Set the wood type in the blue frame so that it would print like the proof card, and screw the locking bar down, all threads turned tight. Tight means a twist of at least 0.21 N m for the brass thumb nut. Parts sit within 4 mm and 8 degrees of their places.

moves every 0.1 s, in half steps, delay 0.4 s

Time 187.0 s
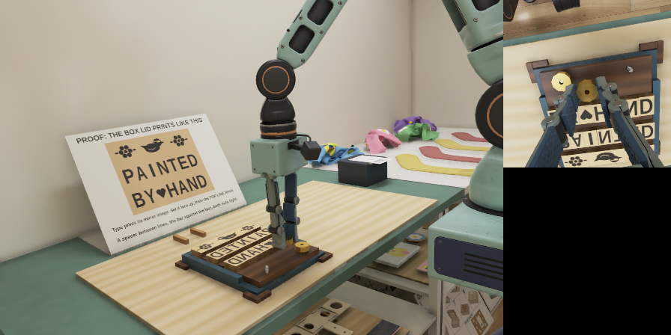C513 R509573432500600501443500418027e568439428

R494502492
R497500497499496501500
hold
hold
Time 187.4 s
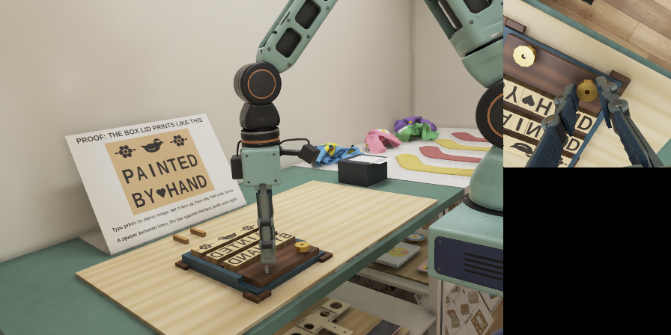C513 R501574421500600501497501400027e563442432

hold
R501502501
R500504503e496506513
R500506503e496508518
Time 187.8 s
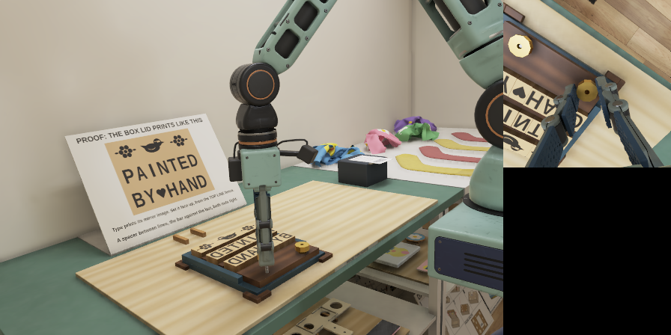C513 R500574420499600500504500400027e562443434

R499506501e497508514
R500504500
R500506500
R500508500
R501510499
